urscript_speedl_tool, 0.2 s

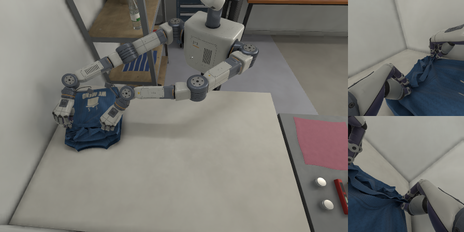R -550 754 434, -17 89 -42, -2 -43 -90, 0, tips 15 38 126, 22 51 126, 4 51 126, -12 47 122, -28 50 110. L -372 764 442, -46 89 -3, 41 24 88, 0, tips 15 -37 126, 21 -52 126, 4 -51 126, -13 -47 121, -27 -49 109. Base. Camera 1641, -2 84 54, 100 2 0

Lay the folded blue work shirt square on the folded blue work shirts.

speedl(in_tool([0.002, 0.002, 0.007, 0.00, 0.00, 0.00]), a=5) # right
rq_move(255) # right
set_thumb([0.004, 0.026, -0.023]) # right
set_index([-0.001, -0.015, -0.013]) # right
set_middle([0.000, -0.008, -0.006]) # right
set_ring([0.000, 0.000, 0.000]) # right
set_little([0.000, 0.000, 0.000]) # right
speedl(in_tool([-0.008, -0.010, -0.001, 0.00, 0.00, 0.00]), a=5) # left
rq_move(255) # left
set_thumb([0.019, -0.090, -0.071]) # left
set_index([-0.008, 0.052, -0.032]) # left
set_middle([0.002, 0.026, -0.016]) # left
set_ring([0.000, 0.000, 0.000]) # left
set_little([0.000, 0.000, 0.000]) # left
set_base([0.000, 0.000, 0.00])
